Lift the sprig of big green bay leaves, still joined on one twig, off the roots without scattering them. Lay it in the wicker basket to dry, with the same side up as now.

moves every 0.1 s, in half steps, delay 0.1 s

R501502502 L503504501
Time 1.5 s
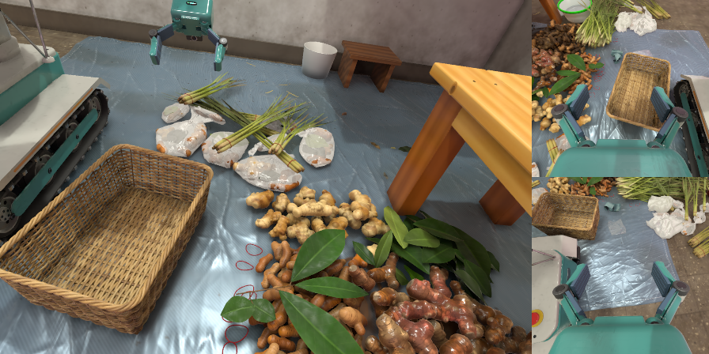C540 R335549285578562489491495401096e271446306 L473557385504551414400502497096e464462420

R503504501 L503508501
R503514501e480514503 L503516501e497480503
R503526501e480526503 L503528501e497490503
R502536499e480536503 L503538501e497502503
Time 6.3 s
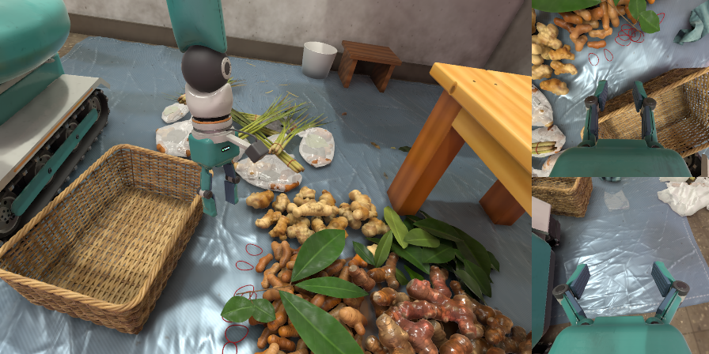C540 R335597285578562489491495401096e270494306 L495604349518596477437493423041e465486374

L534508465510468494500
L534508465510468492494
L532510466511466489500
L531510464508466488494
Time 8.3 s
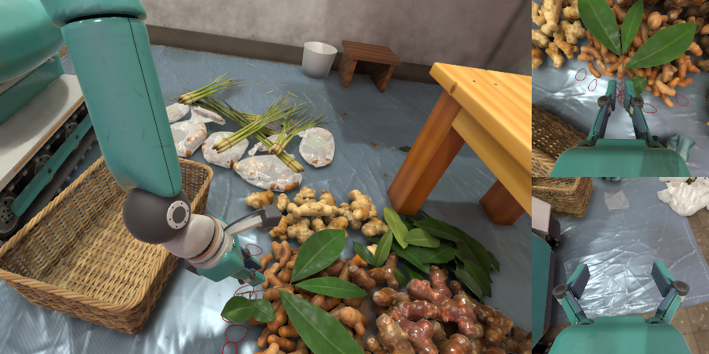C540 R335597285578562489491495401096e270494306 L512616322556580521526507404012e456514341

hold
hold
L505506496
L505508496
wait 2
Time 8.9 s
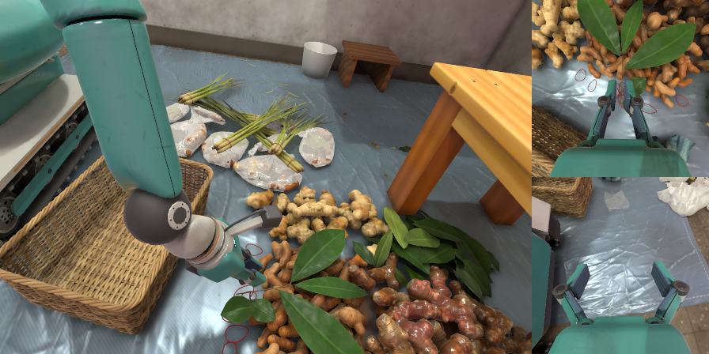C540 R335597285578562489491495401096e270494306 L512616322556580521526507404012e456515341

hold
L515524501
L526546505
L531556509
L535554508
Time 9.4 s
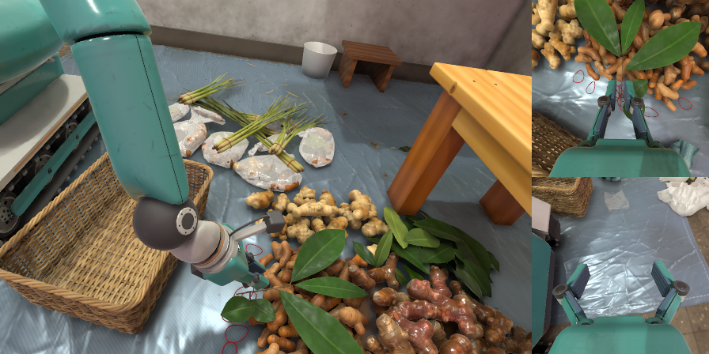C540 R335597285578562489491495401096e270494306 L515621323555580521526507404012e456520342

L534548504
L529540504
L522526500
L512516498
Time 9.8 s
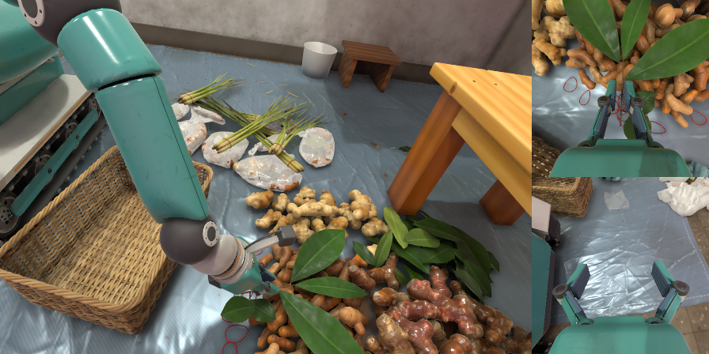C540 R335597285578562489491495401096e270494306 L521630325555581521526507404012e455534344

L509508496
hold
L509508495500500500488
hold
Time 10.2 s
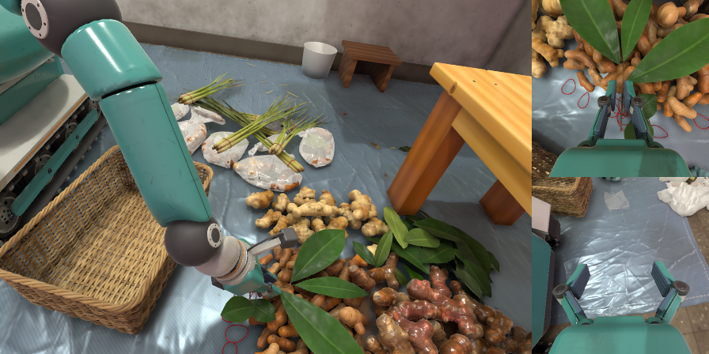C540 R335597285578562489491495401096e270494306 L521631325556580521526507404012e455535344

hold
hold
hold
hold
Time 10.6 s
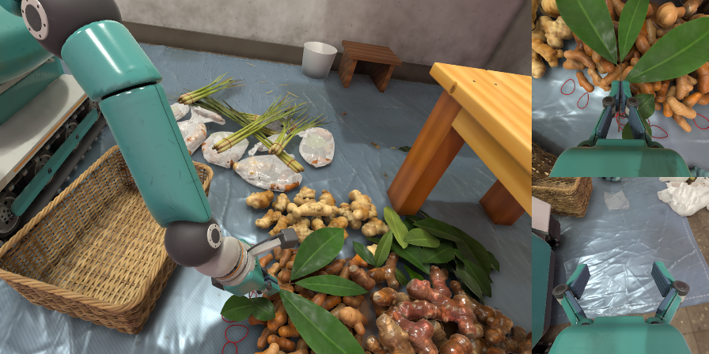C540 R335597285578562489491495401096e270494306 L521631325556580521526507404001e455536344

hold
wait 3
L506486498501500502500
L504464499501502504500
L503450497503506507500
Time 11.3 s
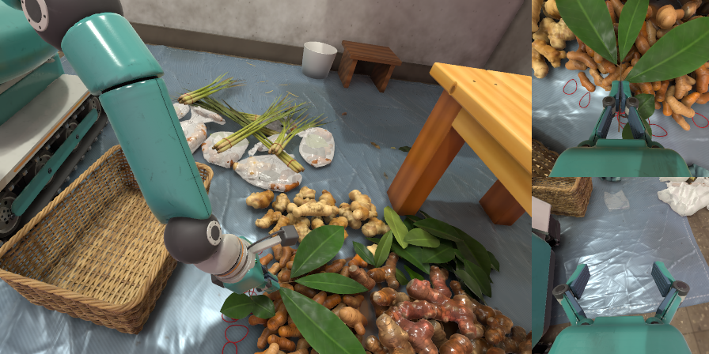C540 R335597285578562489491495401096e270494306 L521628325556580521526507404001e455533344

L498452501504512509500
L497450503504522509500
L497454503502530512500
L496460501501532513500
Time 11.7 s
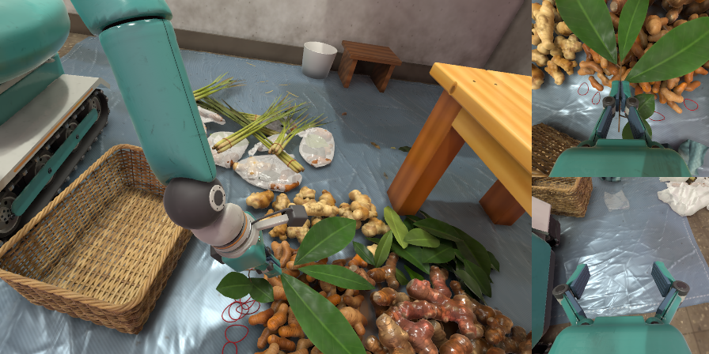C540 R335597285578562489491495401096e270494306 L520616326553583515512511401001e459517346

L498466501500534511500
L498468501499534509500
L497468503499534509500
L493468505499534509500
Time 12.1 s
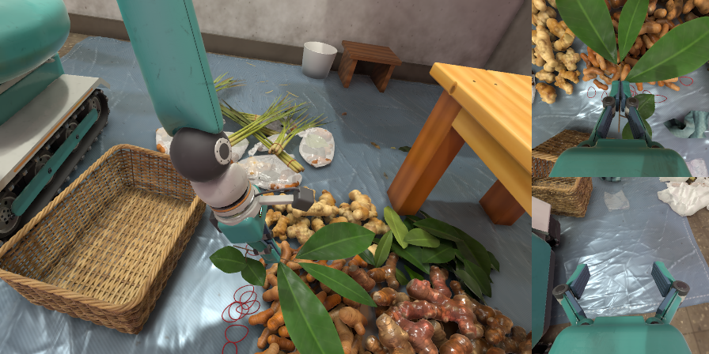C540 R335597285578562489491495401096e270494306 L518608327549587502485511402001e462503351

L490470506497534510500
L487472509497534510500
L485474510499534509500
L484476513499534509500
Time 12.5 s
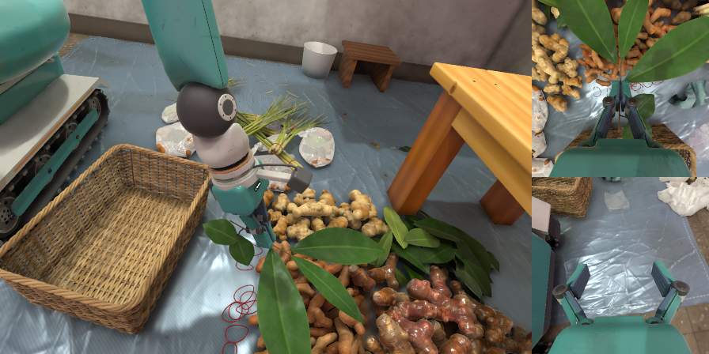C540 R335597285578562489491495401096e270494306 L514600330542590489459508409001e463492358

L482478514497534510500
L480480516495534510500
L477482518497536510500
L475484518497536510500
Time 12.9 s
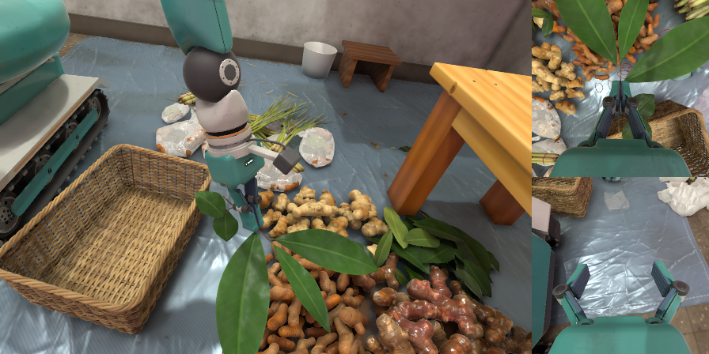C540 R335597285578562489491495401096e270494306 L508595334532592477436502423001e463485364

L474486521497534510500
L472490522496534512500
L470490522496536512500
L466494524498536511500
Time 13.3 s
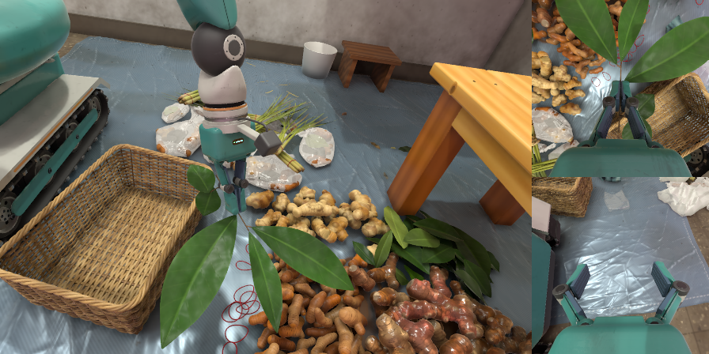C540 R335597285578562489491495401096e270494306 L500592339517593468418495443001e462480371

L466494524497536510500
L468494523495536510500
L468496523496534512500
L468498523496534512500
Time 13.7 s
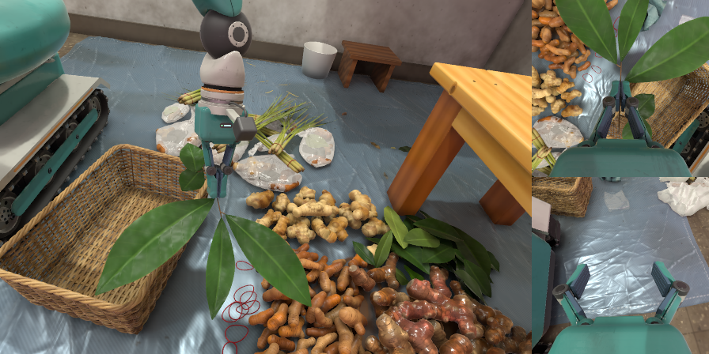C540 R335597285578562489491495401096e270494306 L492590345500593463406487468001e462478376

L469496525496536512500
L468496523496536512500
L469498525496534512500
L468500523496534512500
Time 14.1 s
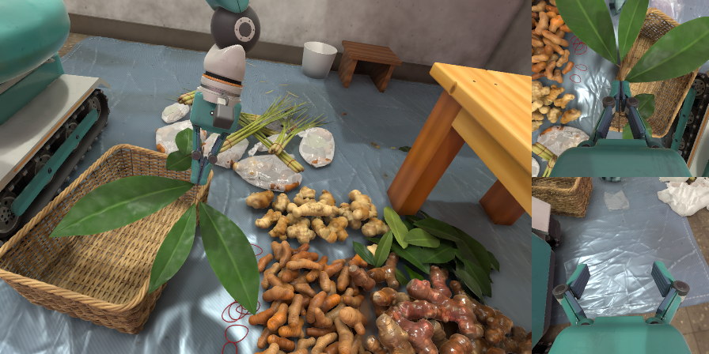C540 R335597285578562489491495401096e270494306 L484589350482591463402479495001e463478379

L468500523496534512500
L471498524497534514500
L469498525497534514500
L465500526498534516500
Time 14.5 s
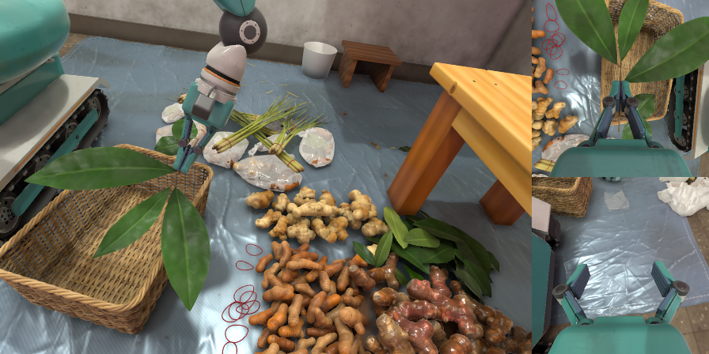C540 R335597285578562489491495401096e270494306 L477588356464588468407469521001e464480380

L462502530498532518500
L461510532499524520500
L462516530500514517500
L477514518500506511500
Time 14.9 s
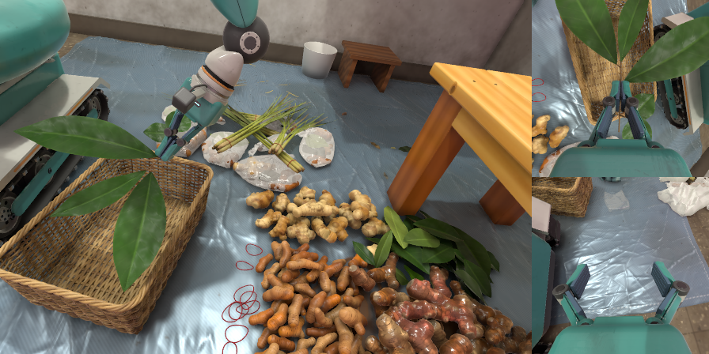C540 R335597285578562489491495401096e270494306 L468588362447581476418458540001e465483381

hold
hold
hold
L502528499
L502554499500502500500
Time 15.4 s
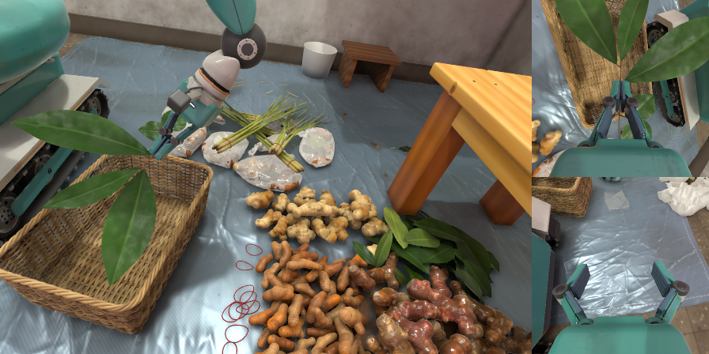C540 R335597285578562489491495401096e270494306 L465589364444580477420456541001e466485382

L502572499
L504578499502502499500
L503580501502502499500
L503574501
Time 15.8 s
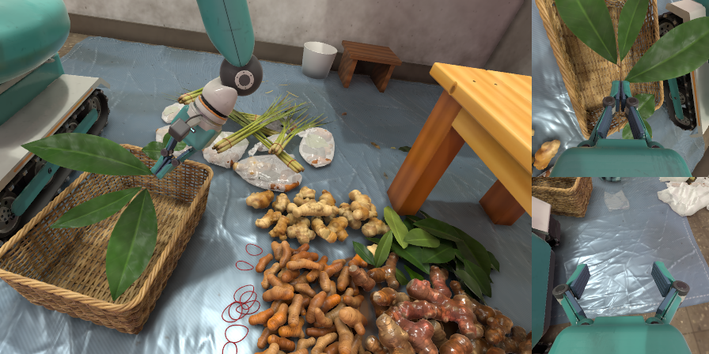C540 R335597285578562489491495401096e270494306 L465603364444580479421455542001e469497381

L504566500
L504558499500502500500
L504546499
L504536499
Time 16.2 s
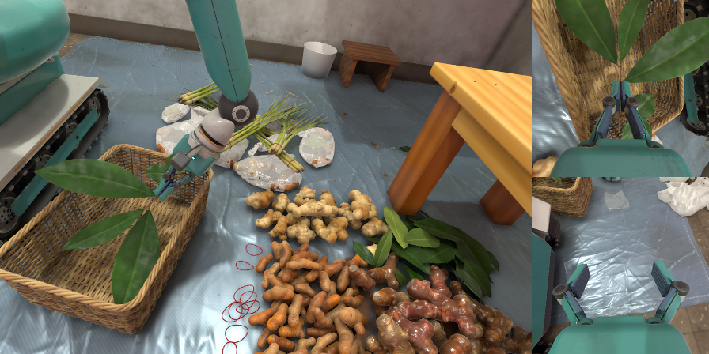C540 R335597285578562489491495401096e270494306 L465617364443580480421455542001e470511380

L504522500
hold
hold
hold
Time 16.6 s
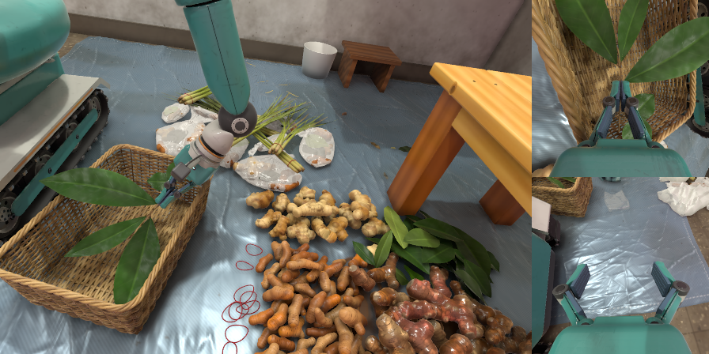C540 R335597285578562489491495401096e270494306 L465621364443580480421455543001e470515380

L502504499500500500510
L502504499500500500507
L504504499
hold
L510496503
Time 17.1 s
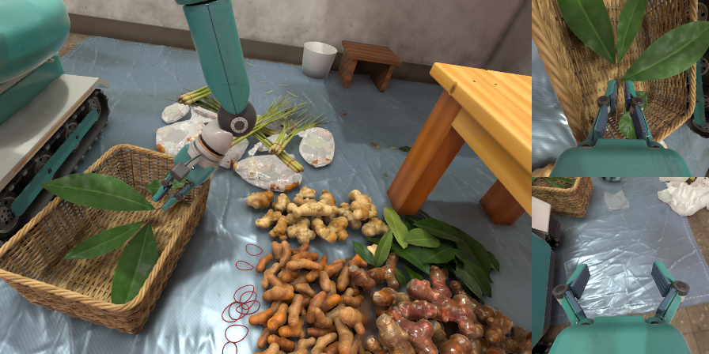C540 R335597285578562489491495401096e270494306 L465621364444580480421455543013e470515380

L519480505
L531464509
L537452512
L537444512500500500535
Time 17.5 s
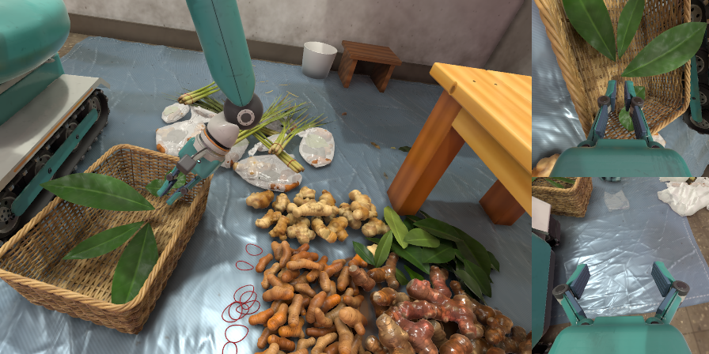C540 R335597285578562489491495401096e270494306 L469616365444580480421455543013e470511381

L534438510
L531434509
L532430511
L532434511
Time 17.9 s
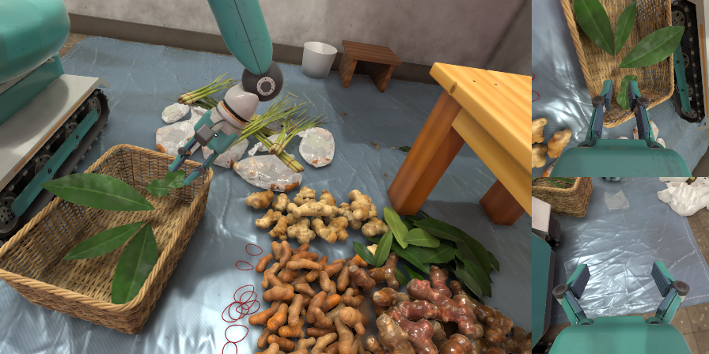C540 R335597285578562489491495401096e270494306 L475602367444580480421456542032e470501383

L529444508
L521462505
L511486502
hold
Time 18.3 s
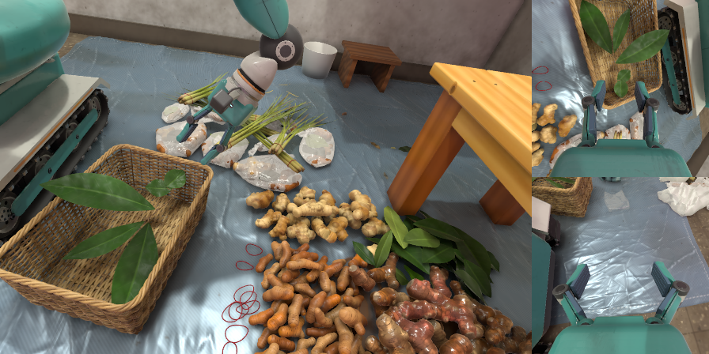C540 R335597285578562489491495401096e270494306 L481588369444580480421456543048e468493384

hold
hold
hold
hold
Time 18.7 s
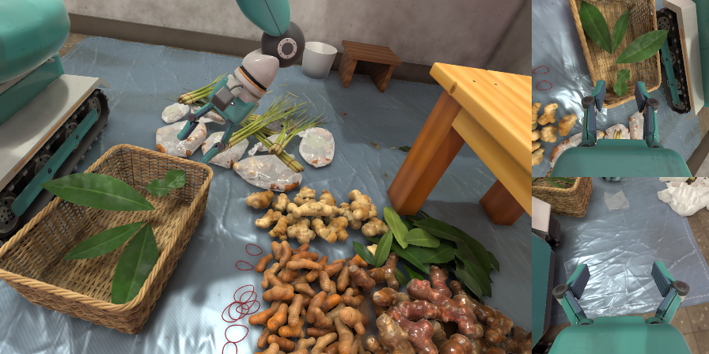C540 R335597285578562489491495401096e270494306 L481588369444580480421455543048e468493384

hold
hold
hold
hold
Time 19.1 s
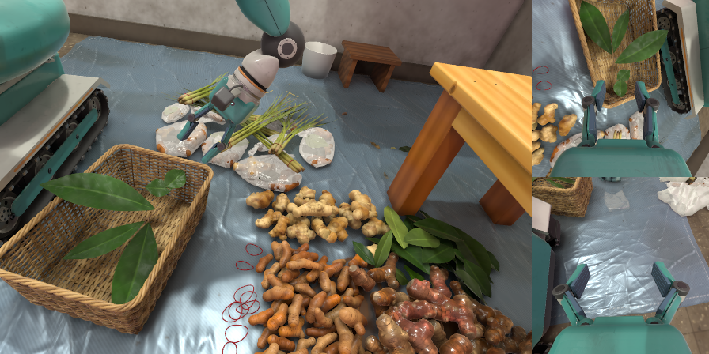C540 R335597285578562489491495401096e270494306 L481588369444580480421455543048e468493384

hold
hold
hold
hold
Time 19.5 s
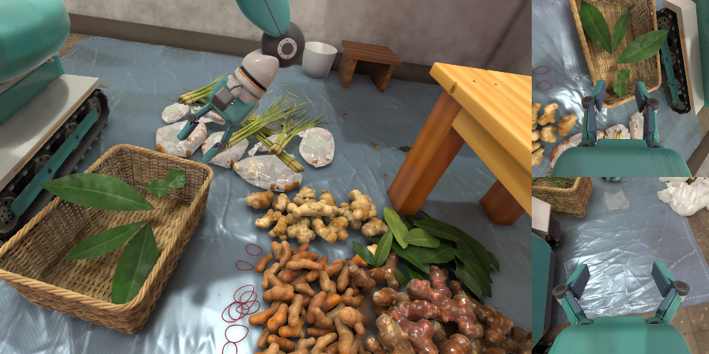C540 R335597285578562489491495401096e270494306 L481588369444580480421455543048e468494384

done
